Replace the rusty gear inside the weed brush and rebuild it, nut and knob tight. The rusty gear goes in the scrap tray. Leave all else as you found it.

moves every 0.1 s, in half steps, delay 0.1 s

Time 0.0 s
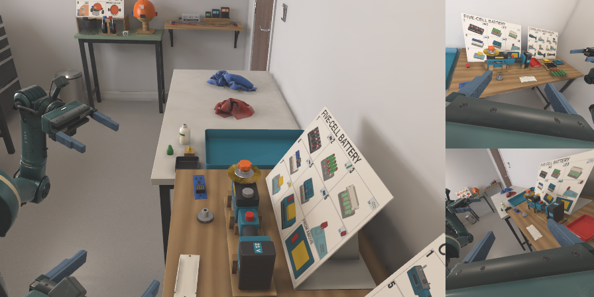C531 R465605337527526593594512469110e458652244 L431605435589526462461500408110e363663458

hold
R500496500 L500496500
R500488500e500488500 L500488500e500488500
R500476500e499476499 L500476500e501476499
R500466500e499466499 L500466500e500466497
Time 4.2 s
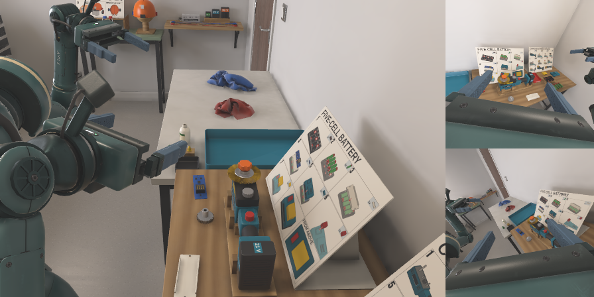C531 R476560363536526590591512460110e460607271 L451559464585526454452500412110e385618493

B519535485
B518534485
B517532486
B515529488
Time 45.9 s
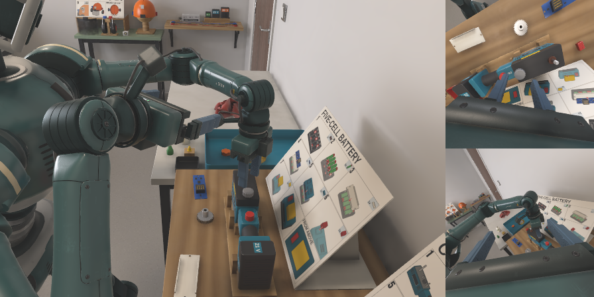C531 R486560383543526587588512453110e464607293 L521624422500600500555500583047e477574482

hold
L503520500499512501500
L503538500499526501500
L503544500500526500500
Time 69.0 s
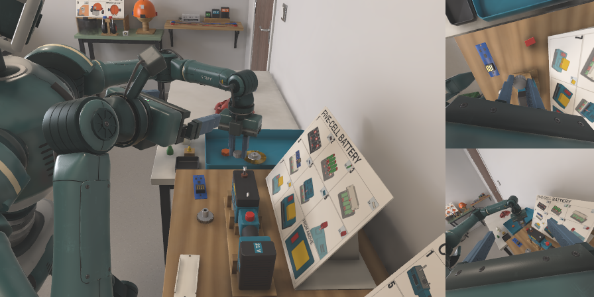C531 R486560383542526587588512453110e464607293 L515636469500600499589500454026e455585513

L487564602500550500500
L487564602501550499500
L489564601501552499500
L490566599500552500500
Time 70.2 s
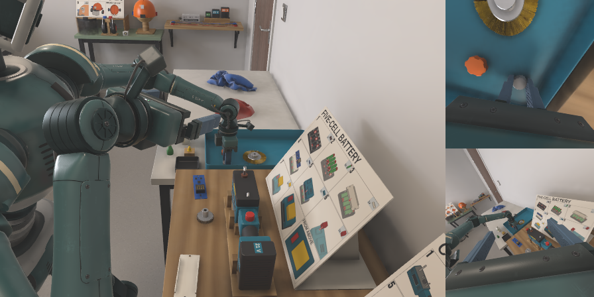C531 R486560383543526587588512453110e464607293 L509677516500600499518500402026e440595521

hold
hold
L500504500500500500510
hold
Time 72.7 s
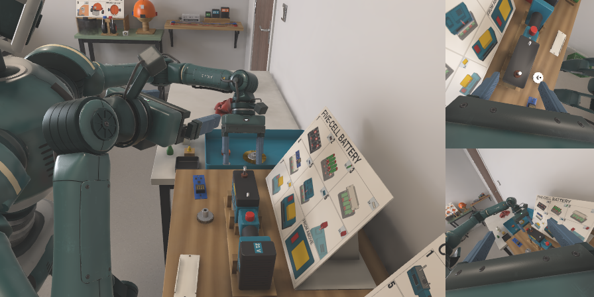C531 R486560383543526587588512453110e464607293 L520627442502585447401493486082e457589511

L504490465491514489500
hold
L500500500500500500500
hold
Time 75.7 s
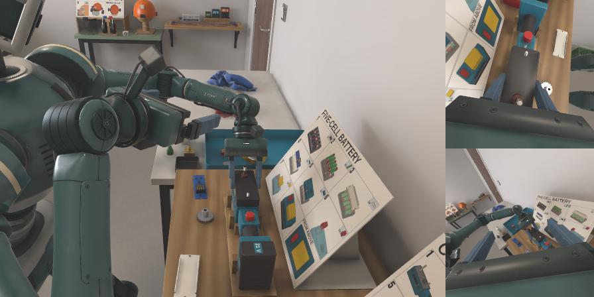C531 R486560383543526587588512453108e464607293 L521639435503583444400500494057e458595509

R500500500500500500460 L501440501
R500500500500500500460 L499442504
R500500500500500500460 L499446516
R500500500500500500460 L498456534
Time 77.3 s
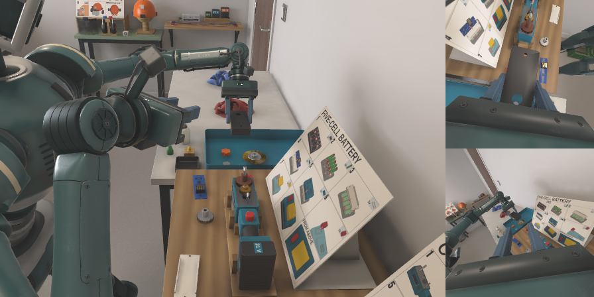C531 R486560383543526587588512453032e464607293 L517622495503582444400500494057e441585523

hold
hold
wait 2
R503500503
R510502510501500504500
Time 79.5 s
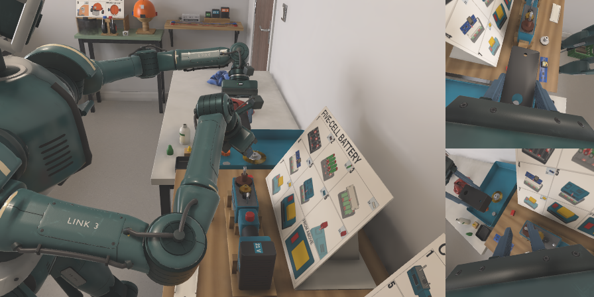C531 R518617442536578552571514430032e486595342 L517622495503583444400500494057e441585523

R520548514479506490500e502482538
R516534507484506490500
R509520503490502493500
hold
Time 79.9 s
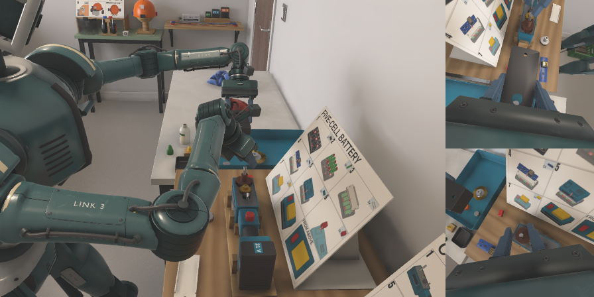C531 R521625444543581541569500427032e486592349 L517622495503583444400500494057e441585523

hold
R500500500
hold
R500502500
R497518500500502500500
R494538500
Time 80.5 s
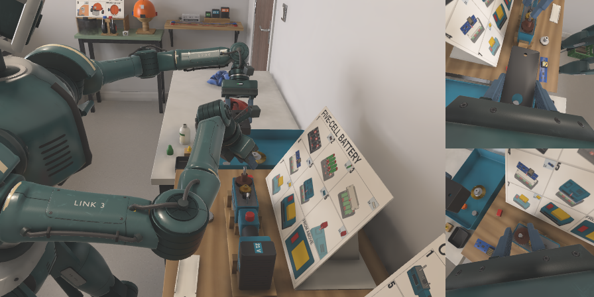C531 R521627444543581540568500427032e486593349 L517622495503583444400500494057e441585523

R492546500
R493542499
R496536499
R499528499
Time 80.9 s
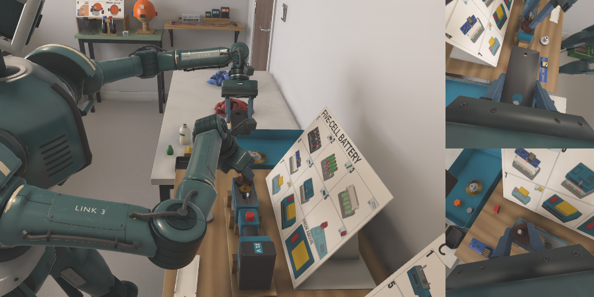C531 R520636444543581540568500427032e485598348 L517622495503583444400500494057e441585523

R500516500
hold
hold
R500508500499500501468
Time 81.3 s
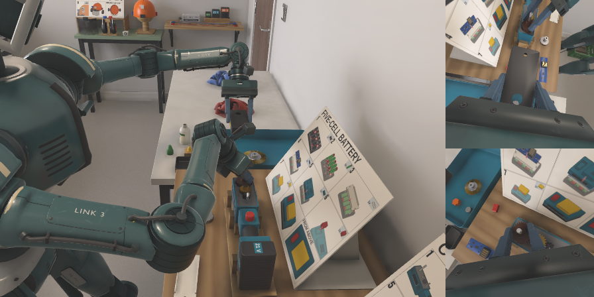C531 R520637444543580541568500427032e485599348 L517622495503583444400500494057e441585523

hold
hold
hold
hold
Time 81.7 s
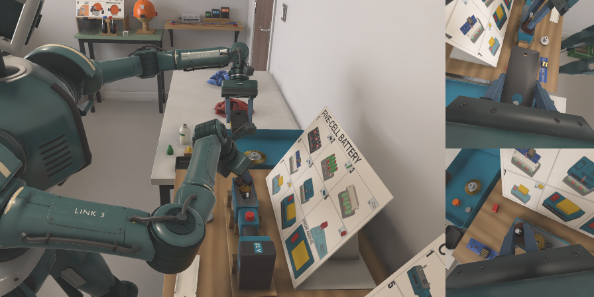C531 R520637444543581541568500427017e485599348 L517622495503583444400500494057e441585523

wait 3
R499486501
R499462501
R501440501
R500434500
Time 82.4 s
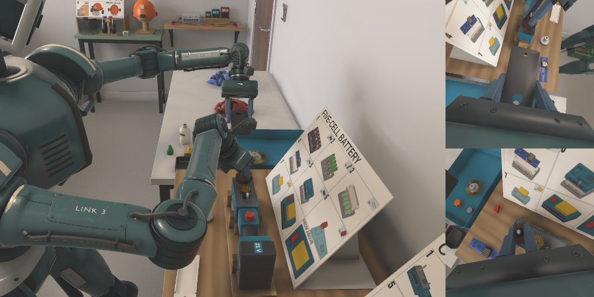C531 R520631444543581540568500427017e486595348 L517622495503583444400500494057e441586523

R503440489500504500500
R505452472500510500500
R512474436499516501500
R517492405499518504500
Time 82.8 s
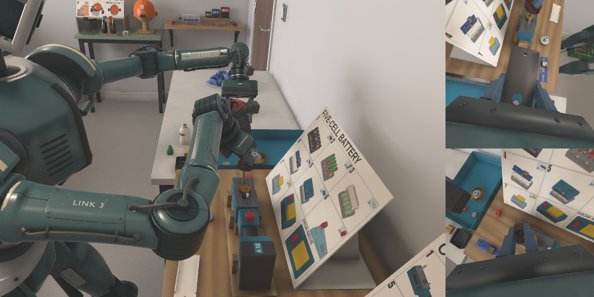C531 R521621438545581537563500423017e487590344 L517622495503583444400500494057e441585523

R521506384499522504500
R521510378497522503500
R521510375499524501500
R521512375499524501500
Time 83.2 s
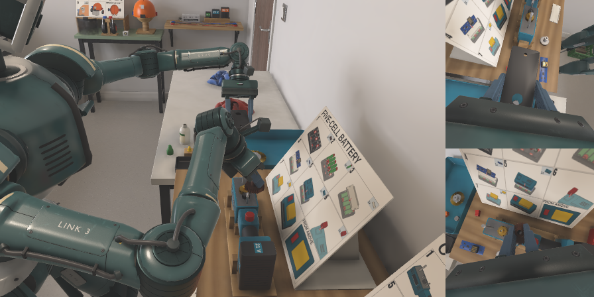C531 R526622412549583529550501413017e485592324 L517622495503583444400500494057e441585523

R522512374499524501500
R524510375499522501500e466496411
R522510377499522501500e462494416
R521512375499524499500e455498417
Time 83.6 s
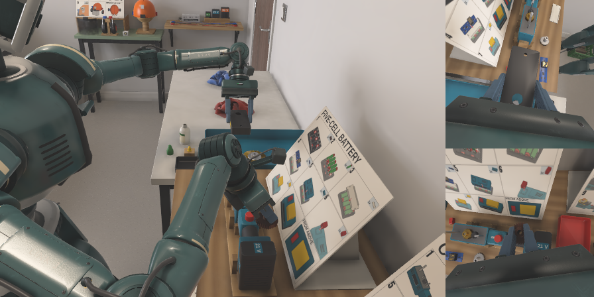C531 R531625385552583519534500406017e478592304 L517622495503583444400500494057e441585523

R521520378499524499500e451504424
R519530382500524497500e449508434
R517544396500522497500e452510446
R516554412500520497500
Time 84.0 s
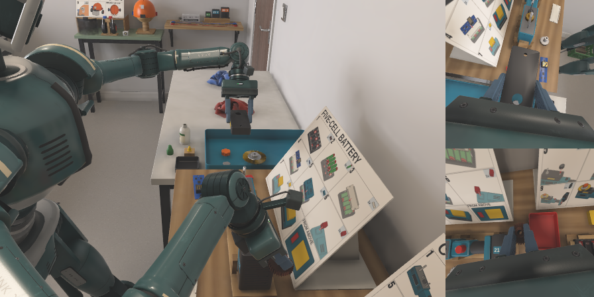C531 R535631360556582510517500402017e467594290 L517622495503583444400500494057e441585523

R513562426500518497500
R509564439500516497500
R505558457500512497500
R502548475500508497500
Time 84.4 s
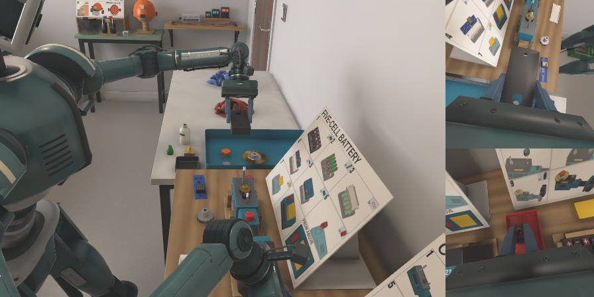C531 R538644347558581503506500400017e461598285 L517622495503583444400500494057e441585523

R501528490
R500508497500502500500
hold
hold
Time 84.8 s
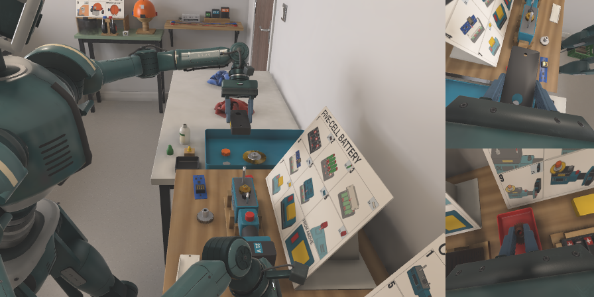C531 R538648346559581502503500400017e460599285 L517622495503583444400500494057e441585523

hold
R501518501
R501538501
R500548500
R500544497
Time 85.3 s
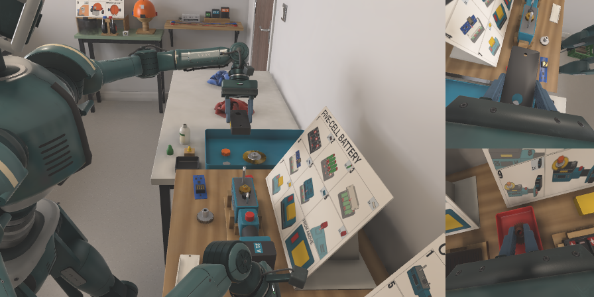C531 R538653346559581502503500400017e460602286 L517622495503583444400500494057e441585523

R500534500
R500524500
R499512501
hold
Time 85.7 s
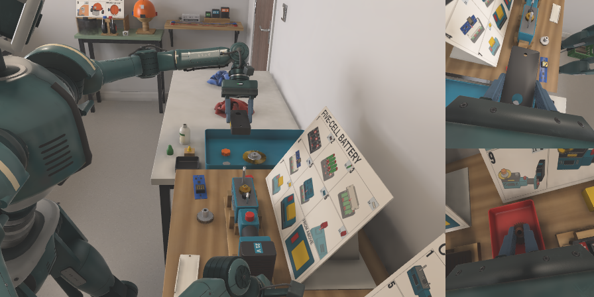C531 R538660346559581502503500400017e459604286 L517622495503583444400500494057e441585523

hold
R500504500499500501515
hold
R499504501
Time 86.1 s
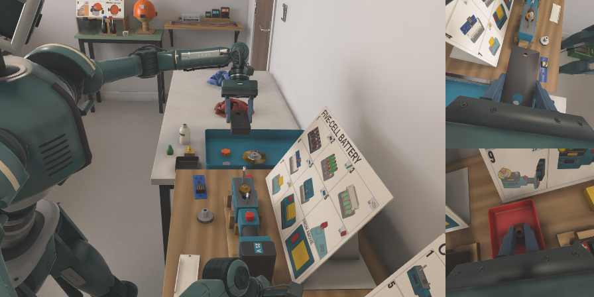C531 R538660346559580502503500400028e459604287 L517622495503583444400500494057e441585523

L500500500
R497500500
R499480501
R499454504500498503523e507474493
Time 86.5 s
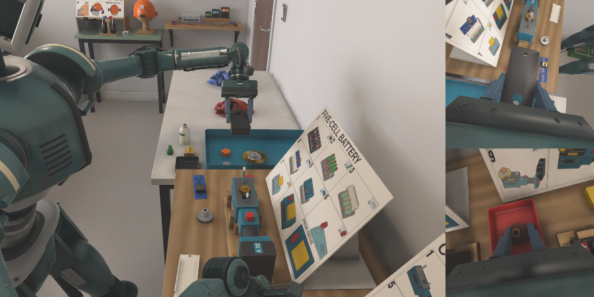C531 R538659346559581502503500400032e459604286 L517622495503583444400500494057e441585523

R492428523500490503500
R481416543499482504500
R474410558497478506500
R470412566499478504500
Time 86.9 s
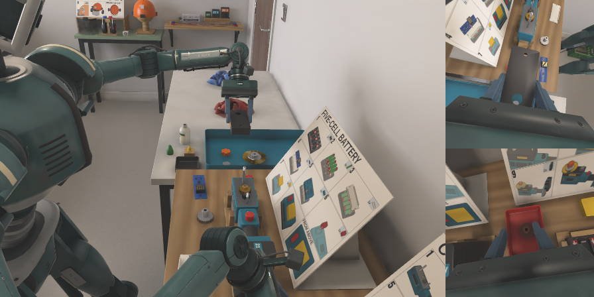C531 R534641354556582508515499401055e463597286 L517622495503583444400500494057e441586523

R473434560499482504500
R478458551500486503500
R473480560500486503500
R466494575500484503500e530498535
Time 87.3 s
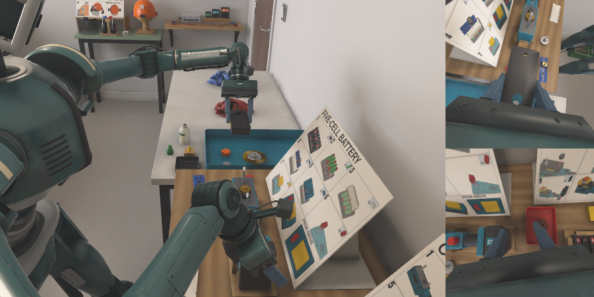C531 R528631366553584514527499404055e468594291 L517622495503583444400500494057e441586523

R456500597500480503500
R448500611500476503500
R444502618500474503500
R444502618500474500500
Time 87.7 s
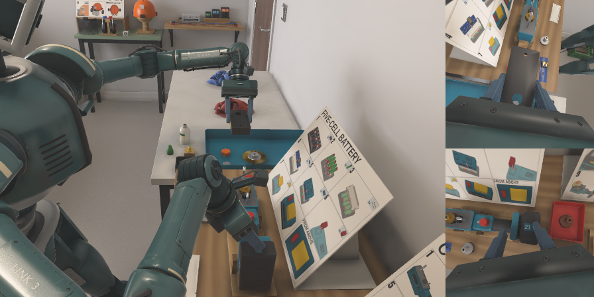C531 R517631389548585522543499410055e476596304 L517622495503583444400500494057e441585523

R445504620500474500500
R445510617501474501500e531508586
R448528611503474500500e521514579
R451548603503474497500
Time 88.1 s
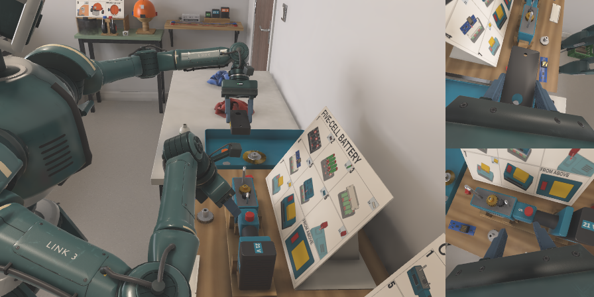C531 R506634414543585531559500420055e483599322 L517622495503583444400500494057e441585523

R453566594503474497500
R459572585503476497500
R467562566503482500500
R478544546503486500500
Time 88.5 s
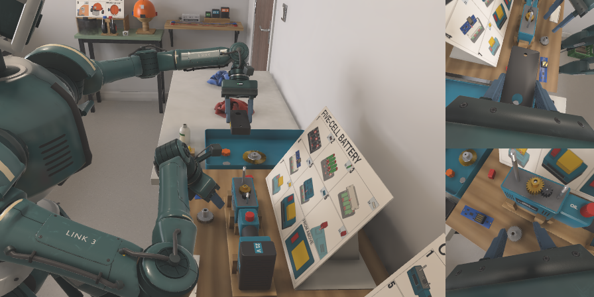C531 R496648432538584539572500431055e482607335 L517622495503583444400500494057e441585523

R490524521
R497508506
R500500500
hold
hold
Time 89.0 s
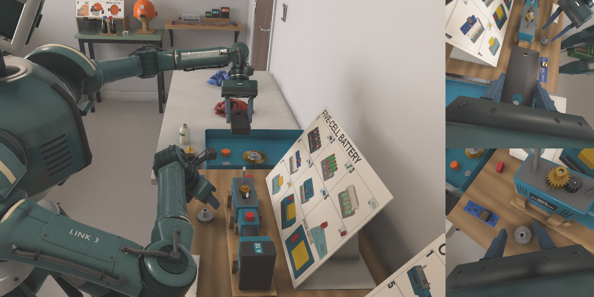C531 R495651435537583541574500433055e482608337 L517622495503583444400500494057e441585523

R496520499500500500484
R494538497
R494542497
R494538497
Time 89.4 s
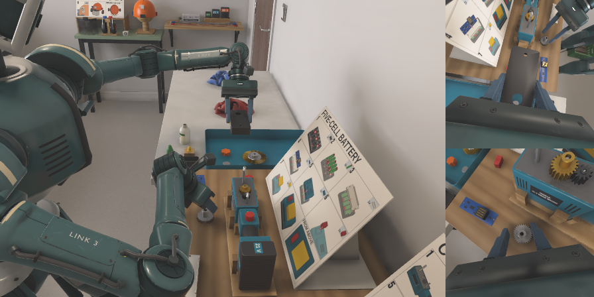C531 R494657435537583541574500433039e480612337 L517622495503583444400500494057e441585523

R496530499
R500522500
R500514500
hold
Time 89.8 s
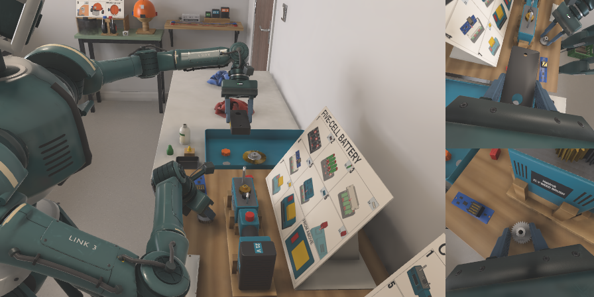C531 R494661435538583542574500433039e479614337 L517622495503583444400500494057e441585523

R499508499500500500461
hold
R500508497499500501500
hold
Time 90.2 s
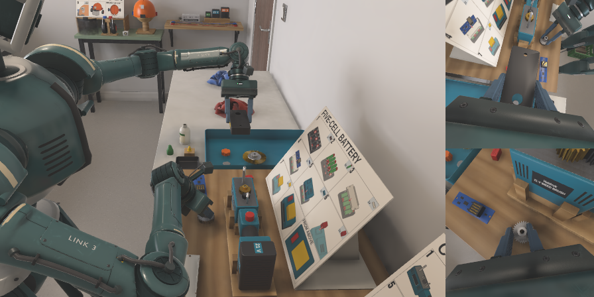C531 R494661434538582542574500433018e479614336 L517622495503583444400500494057e441585523

hold
hold
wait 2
R500482500
R503452500497502500500e514472505
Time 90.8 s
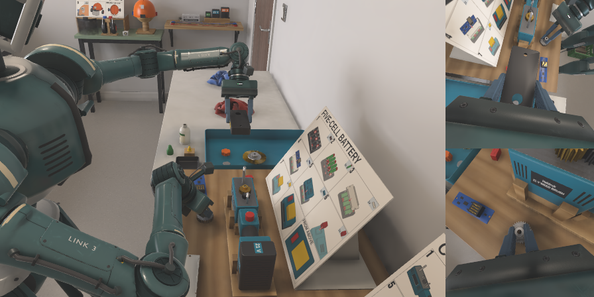C531 R494661434538583542574500433017e479613336 L517622495503583444400500494057e441586523

R511416503500504500500e521456507
R520400503500506500500e523448508
R533394504500506500500
R544394506500506500500
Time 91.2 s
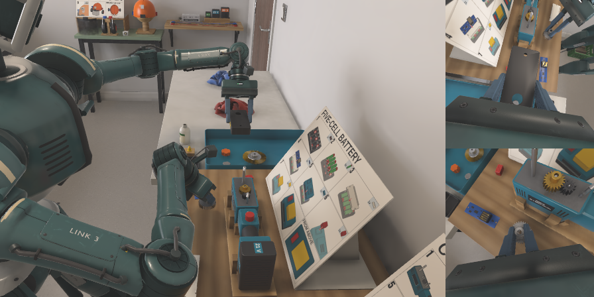C531 R497643435539583540572500431017e484603338 L517622495503583444400500494057e441585523

R555402506500506500500
R557412508
R548434505500504500500
R535458504501504499500
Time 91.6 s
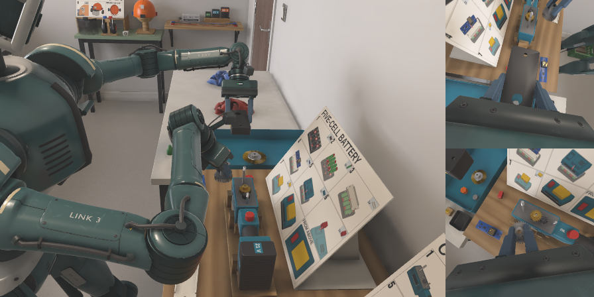C531 R508623436540583539570500428017e487592342 L517622495503583444400500494057e441585523

R520480503
hold
R500498500
hold
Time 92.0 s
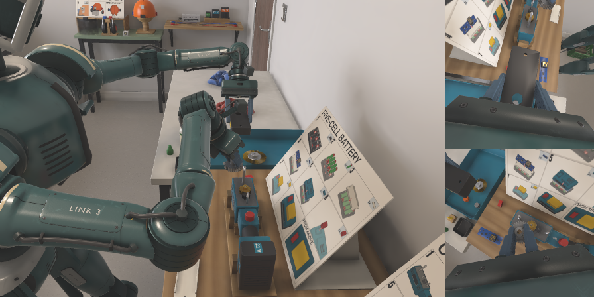C531 R512619437541583539569500427017e487591342 L517622495503583444400500494057e441585523

hold
R520506517
R537512533
R539514535
R529514525500500500500
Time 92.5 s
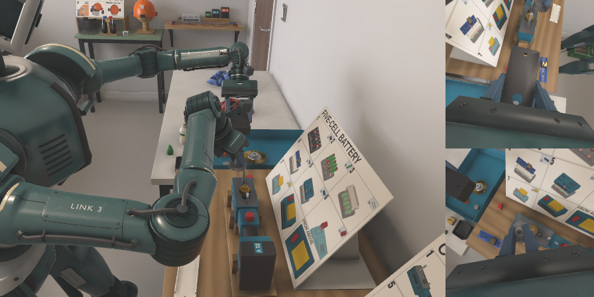C531 R517621441541583538569500427017e487591347 L517622495503583444400500494057e441585523

R514516514
R504518504
R500512500
hold
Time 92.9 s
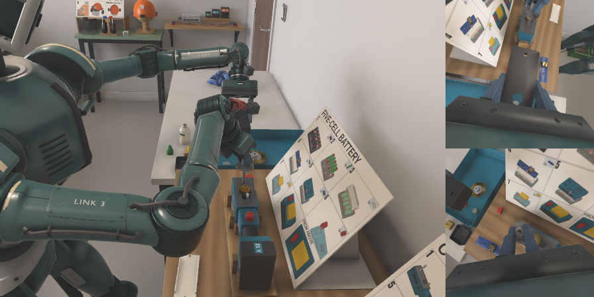C531 R520625444541583538569500427017e486592349 L517622495503583444400500494057e441585523

hold
R500510500
R500520500
R500516500
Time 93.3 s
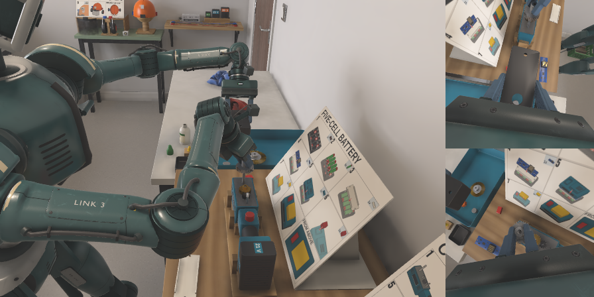C531 R520627444541583538569500427017e486593349 L517622495503583444400500494057e441585523

hold
hold
R500512500
R500528500
